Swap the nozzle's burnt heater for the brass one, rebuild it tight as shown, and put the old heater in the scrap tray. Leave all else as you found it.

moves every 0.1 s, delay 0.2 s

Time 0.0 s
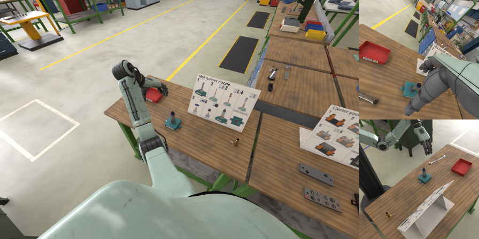C551 R463638401500600500570500571115t519487648i527625649m505626650r484626645e476630313 E545551

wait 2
Re501499499
Re501497498
R500501500e502495496
Re502494495
Re503493495
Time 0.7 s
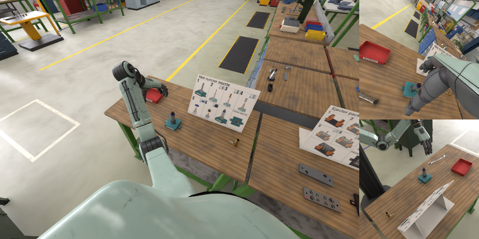C551 R463639401500600500570500571115t519487648i527625649m505626650r484626645e476631313 E545551

Re503492494
Re503490494
Re503489493
Re503489493
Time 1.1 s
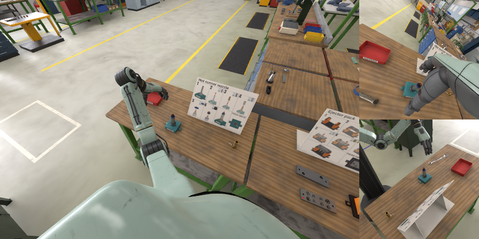C551 R463645401500600500570500571115t519487648i527625649m505626650r484626645e477633311 E545551

Re503489493
Re503489494
Re503488494
Re503487494
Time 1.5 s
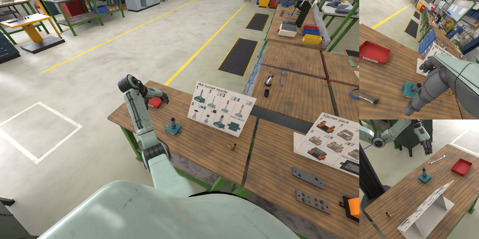C551 R463655401500600500570500571115t519487648i527625649m505626650r484626645e478638308 E545551

Re503487494
Re503488494
R500499499e502490495
Re502492497
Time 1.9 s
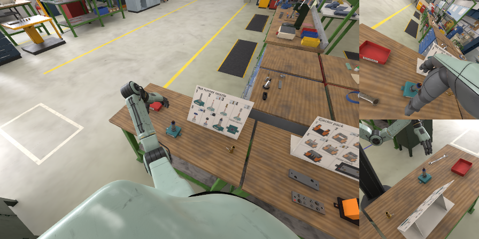C551 R463664401500600500570500571115t519487648i527625649m505626650r484626645e479641306 E545551

Re501494498
R501499500
hold
hold
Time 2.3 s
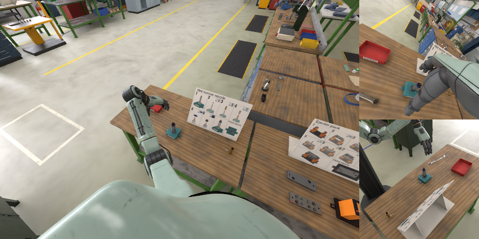C551 R463669401500600500570500571115t519487648i527625649m505626650r484626645e480642304 E545551

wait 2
R501499500
R502499501 B500500501
R501500500 B500500502
R500500500 B500500503
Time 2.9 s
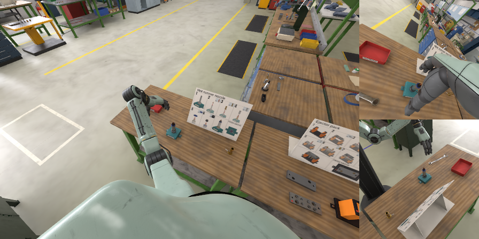C551 R464668401500600500570500571115t519487648i527625649m505626650r484626645e480642304 E545551

R501500500 B500500503
R503499500500501500500 B500500504
R504500500 B500500505
R504500501 B500500505
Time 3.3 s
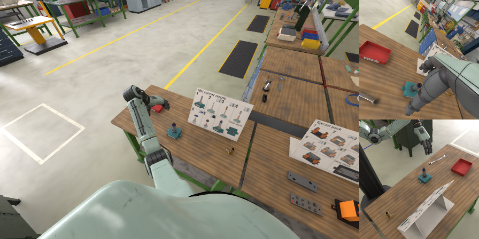C551 R464668401500600500570500571115t519487648i527625649m505626650r484626645e481642304 E545551

R506500501500501500500 B500500505
R507499501 B500500506
R506499501500501500500 B500500507
R507500501500501500500 B500500508
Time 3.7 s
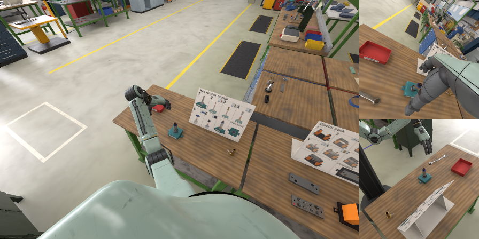C551 R467668402500600500572500570115t519487648i527625649m505626650r484626645e482642304 E545551

R509500501500502500500 B500500508
R510500501 B500500509
R510499501500501500500 B500500510
R510499501500502500500 B500500510
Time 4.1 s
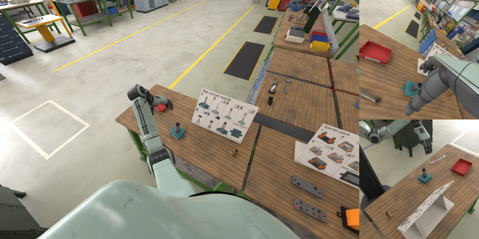C551 R470668402500600500573500568115t519487648i527625649m505626650r484626645e483642305 E545551

R512500502 B500500510
R513500502500502500500 B500500511
R513500501500502500500 B500500512
R513500501500502499500 B500500512
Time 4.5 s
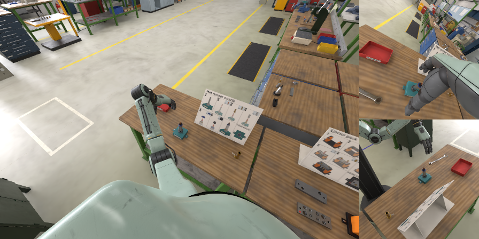C551 R475668403500600500575500567115t519487648i527625649m505626650r484626645e485642305 E545551

R514500501500503499500 B500500512
R515500501500503500500 B500500513
R516500501500502500500 B500500514
R516500501500502500500 B500500515
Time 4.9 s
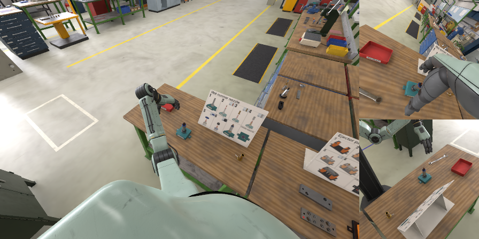C551 R481668404500600500577500564115t519487648i527625649m505626650r484626645e488643306 E545551

R517500501500503500500 B500500515
R518500501500503500500 B500500515
R518500500500503500500 B500500516
R519499500500503500500 B500500517
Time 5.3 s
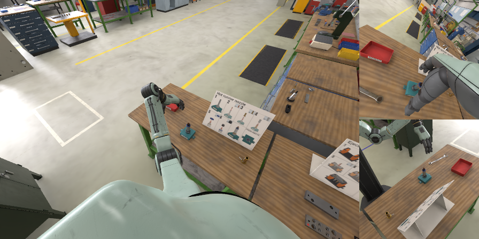C551 R488668404500600500580500561115t519487648i527625649m505626650r484626645e491643306 E545551

R520499500500503500500 B500500517
R521500500500504500500 B500500517
R521500500500504500500 B500500518
R521500500500503499500 B500500519
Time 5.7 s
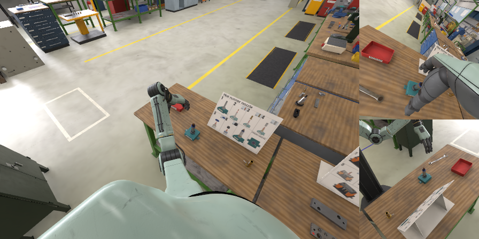C551 R497668404500600500582500557115t519487648i527625649m505626650r484626645e494644307 E545551

R522500499500503499500 B500500519
R523500498500504500500 B500500519
R524499498500504500500 B500500519
R524500498500504500500 B500500520
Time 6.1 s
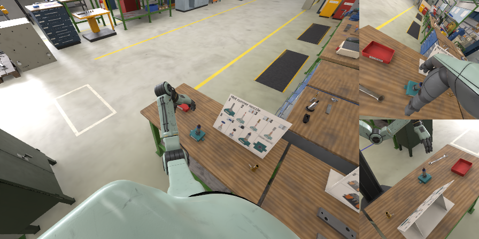C551 R507668404500600500585500552115t519487648i527625649m505626650r484626645e498644307 E545551

R524500498500504500500 B500500520
R524500497500504500500 B500500521
R525500496500504499500 B500500521
R525500496500504499500 B500500522
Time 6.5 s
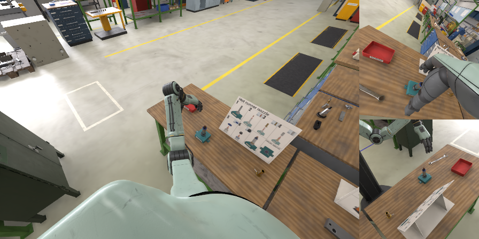C551 R517668403499600500588500547115t519487648i527625649m505626650r484626645e503645307 E545551

R526500496500504500500 B500500522
R526500496500504500500 B500500522
R527500495500505500500 B500500522
R527499494500505500500 B500500522
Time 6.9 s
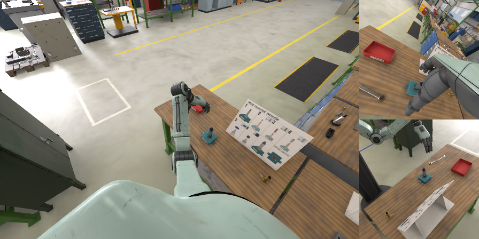C551 R529668402500600500591500541115t519487648i527625649m505626650r484626645e508646306 E545551

R527499493500504500500 B500500523
R527500493500504499500 B500500523
R527500493500505499500 B500500524
R527500492500505500500 B500500524
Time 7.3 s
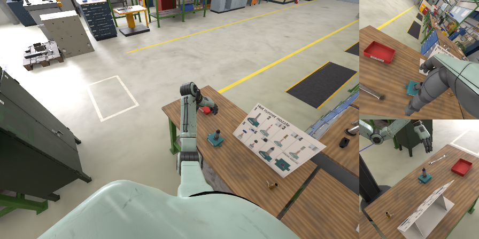C551 R541668399499600500594500535115t519487648i527625649m505626650r484626645e513646306 E545551

R527500492500505500500 B500500524
R528500491500505500500 B500500524
R529500490500505500500 B500500524
R528500489500504499500 B500500524
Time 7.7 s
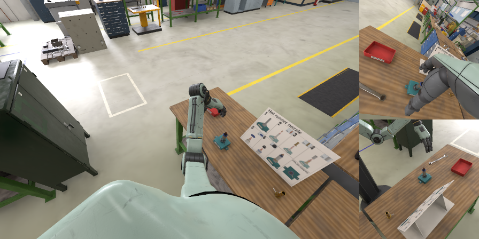C551 R553668396500600500596500527115t519487648i527625649m505626650r484626645e518647305 E545551

R528500489500504499500 B500500524
R528500488500505500500 B500500525
R527500488500505500500 B500500525
R527500487499505500500 B500500525
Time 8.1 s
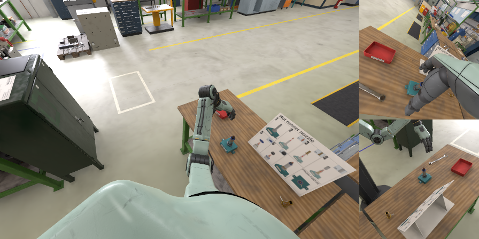C551 R566668391500600500598500521115t519487648i527625649m505626650r484626645e523647303 E545551

R528499487499505500500 B500500524
R528499486500505499500 B500500525
R527500486500505499500 B500500525
R526500485500505500500 B500500525
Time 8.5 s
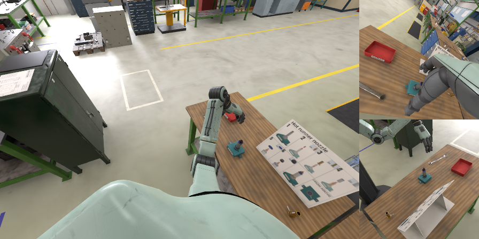C551 R578668385500600500599500513115t519487648i527625649m505626650r484626645e529648302 E545551

R526500485500505500500 B500500525
R526500484500505500500 B500500525
R527500483500505500500 B500500525
R526500482500505499500 B500500525
